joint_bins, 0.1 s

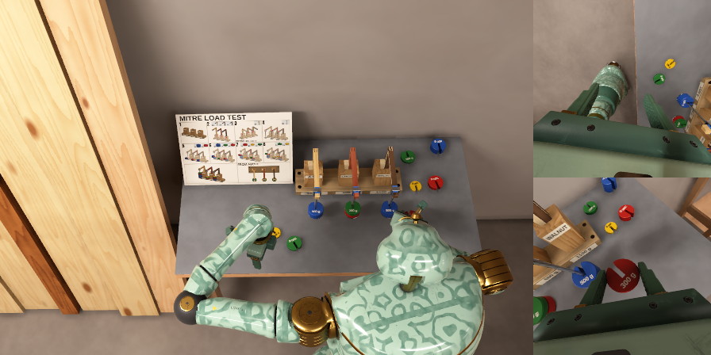R joints 10 25 -41 124 32 -135 -53, 390 -236 131, 50 -42 -76, -64 -77 1, 55. L joints 84 71 -75 130 136 -122 -24, 333 301 310, -6 0 -100, 83 -56 -5, 78. Torso joints 419. Base. Camera -320 385 1961, 48 -9 -87, -26 -96 -5

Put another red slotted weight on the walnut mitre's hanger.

129 109 129 117 120 117 137 105 128 128 128 128 128 128 128 181 128 128 128 128
